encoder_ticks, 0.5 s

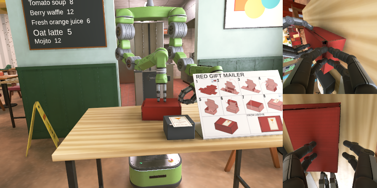R joints -29 -18 72 51 47 -132 -91, 445 0 101, 3 -1 -100, -98 20 -3, 70, tips 18 -43 147, 18 43 146, -18 43 147, -18 -45 146. L joints 16 -12 58 44 96 -128 -55, 480 119 83, 1 -78 -63, 1 63 -78, 0, tips 18 2 145, 18 -12 148, -18 -13 150, -18 1 144. Torso joints 727. Base. Camera 1498 -200 368, -97 7 -22, 8 100 -4
1718,1849,2866,2632,2585,548,1007,70,18,-43,147,18,43,146,-18,43,147,-18,-45,146,2234,1911,2708,2545,3138,593,1417,0,18,2,145,18,-12,148,-18,-13,150,-18,1,144,727,0,0,2048

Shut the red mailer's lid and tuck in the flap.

1725,1862,2850,2617,2593,556,999,70,18,-43,147,18,44,146,-18,44,146,-18,-42,147,2227,1910,2697,2550,3115,607,1409,0,18,1,145,18,0,144,-18,4,143,-18,1,145,726,0,0,2048
